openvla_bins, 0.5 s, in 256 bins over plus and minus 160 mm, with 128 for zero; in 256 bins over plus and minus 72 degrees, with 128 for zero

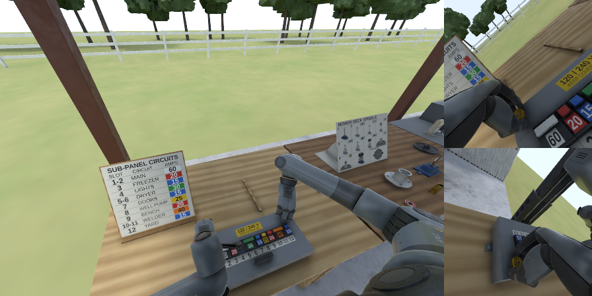R 266 278 678, 0 79 61, -29 59 -75, 20, tips 16 28 124, 25 65 125, 6 64 125, -13 40 66. L -46 340 593, 0 79 61, 26 59 -76, 20, tips 17 -29 124, 25 -65 126, 6 -67 125, -13 -40 66. Base. Camera 706, 0 -79 -61

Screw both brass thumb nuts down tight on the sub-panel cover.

128 129 126 128 211 193 7 129 141 123 127 118 125 128 120 125 128 128 125 127 129 127 128 201 185 6 129 116 123 127 137 126 128 138 126 128 128 124 128 128 128
